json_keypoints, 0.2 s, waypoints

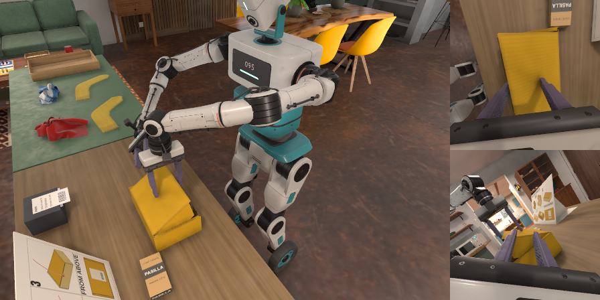R 563 -106 132, 40 92 7, 68 -24 -69, 40. L 553 73 127, 0 0 -100, 100 -9 0, 75. Base. Camera 805 728 818, -47 -63 -62, -80 60 0
{"right": {"points": [515.1, -216.0, 122.9, 542.1, -98.9, 152.4, 582.9, -113.2, 110.7]}, "left": {"points": [552.6, 73.6, 246.6, 600.4, 69.0, 126.7, 505.6, 77.5, 126.4]}, "base": [0.0, 0.0, 0.000]}

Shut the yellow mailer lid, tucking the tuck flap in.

{"right": {"points": [538.0, -219.0, 127.9, 592.8, -113.2, 161.1, 621.4, -129.3, 110.9]}, "left": {"points": [554.4, 74.1, 243.5, 600.9, 69.5, 123.5, 507.6, 77.9, 123.6]}}
